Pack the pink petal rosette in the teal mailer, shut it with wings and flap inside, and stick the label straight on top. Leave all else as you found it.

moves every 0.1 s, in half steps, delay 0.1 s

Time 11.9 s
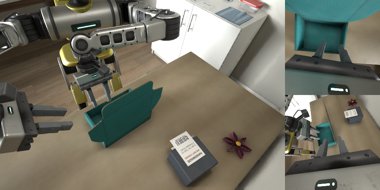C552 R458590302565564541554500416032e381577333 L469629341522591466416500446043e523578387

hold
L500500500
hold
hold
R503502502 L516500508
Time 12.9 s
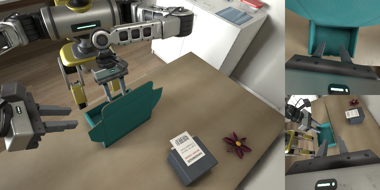C552 R463593305563564544557500418032e383578333 L488629351522591465416499446046e542579401

R524514518500494500500 L608500550
R524514518500494500500 L611502545503502499500
R524514515500494500500 L613506537e561518611
R522512514500496500500 L617510528500500500505
R515508510500498500500 L619512517
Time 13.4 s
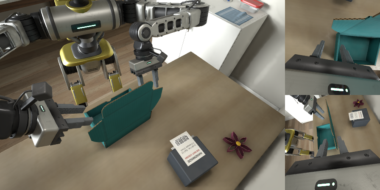C552 R470596310560564547562500421032e387580332 L520630362521591465415499447056e561585430

R509506508500498500500 L620514508501500498500
L618516496
L617518483501500498504
L615518470
L611520458500500500503e500502500
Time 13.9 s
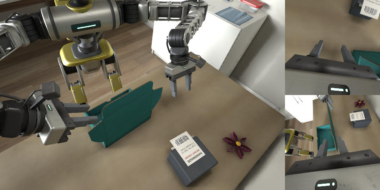C552 R471597311560564548562500422032e387580332 L552634360521592466415500447060e564591446

L605520445e498500480
L599516435498502499500
L595516430
L592518428499500497504
L585516428
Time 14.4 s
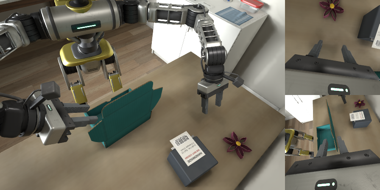C552 R471597311560564548562500422032e387580332 L580640343521592466415500447067e562593433

L577514433
L559510447
L538506462498502499500
L518502478
L504500490
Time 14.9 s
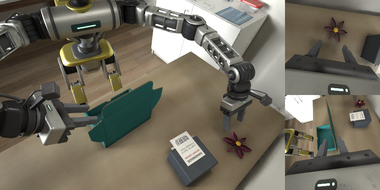C552 R471597311560564548562500422032e387580332 L595643331521591465414500448067e556595417

hold
hold
hold
hold
L501516494
L504532490
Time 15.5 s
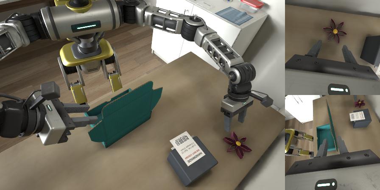C552 R471597311560564548562500422032e387580332 L595643330522591465415500448067e556595416

L503548488
L504554486
L504550486
L503540488
L503524492500500500500
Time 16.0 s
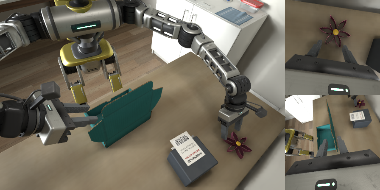C552 R471597311560564548562500422032e387580332 L596656327521591465414500448067e552601410

L502512497500500500476
L499504497
L500502500
hold
L500500500
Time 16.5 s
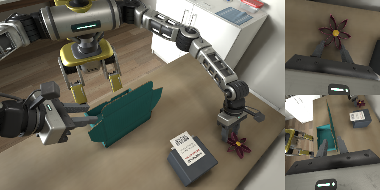C552 R471597311560564548562500422032e387580332 L596658326521591465414500448049e551602409

L500492500
L499476502
L498452503
L491436506
L471440520500498500500
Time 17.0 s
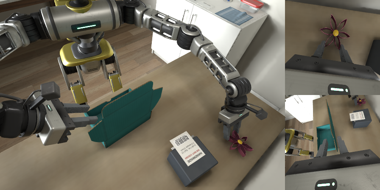C552 R471597311560564548562500422032e387580332 L595651327521591465414500448045e553598412

L452454536
L434466549502498501500
L419470558501496503500
L412474563e524478579
L409476566500498500500
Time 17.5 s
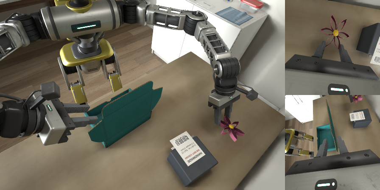C552 R471597311560564548562500422032e387580332 L579639339522591465416500446044e562592432

L409476566502498501500
L409474566502496501500
L408472565
L408474565501498503500
L410474564501496503500
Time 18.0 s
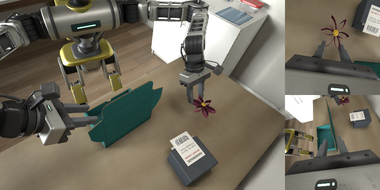C552 R471597311560564548562500422032e387580332 L554632357523591466417500444044e564589445

L410474564
L407476562502498501500e499482506
L405476561502498501500e496474495
L400480551502496501500
L393486535
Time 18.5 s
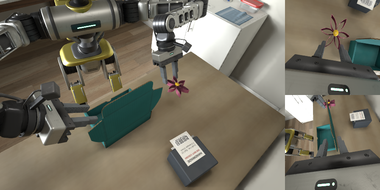C552 R471597311560564548562500422032e387580332 L529625374524591466419500442044e563584444

L391496512502498501500
L391508486502498501500
L395518461502498501500e444466374
L406526444502496501500
L416530431
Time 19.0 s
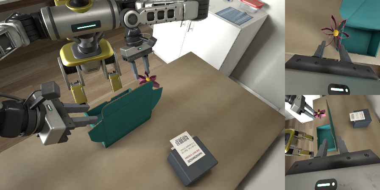C552 R471597311560564548562500422032e387580332 L500626372525591468420501439044e551575414

L422534425499498502500
L428532430
L438528438
L452522452499498502500
L471514468
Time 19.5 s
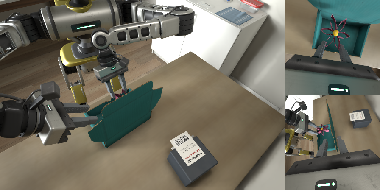C552 R471597311560564548562500422032e387580332 L480635354526591469422500438044e533579394

L486506482
L495502492
hold
L500500500
hold
L500506500
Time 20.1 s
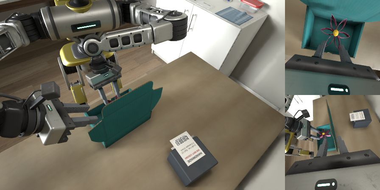C552 R471597311560564548562500422032e387580332 L477636351525591468422500437044e531579392

L501520498
L502536497
L502548497
L503554495
L505556496
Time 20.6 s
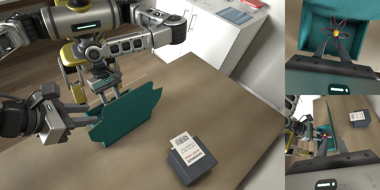C552 R471597311560564548562500422032e387580332 L478645350525591468422500437044e531585391

L505552496
L502542497e496516495
L501530498
L501518498
L501510498500500500520
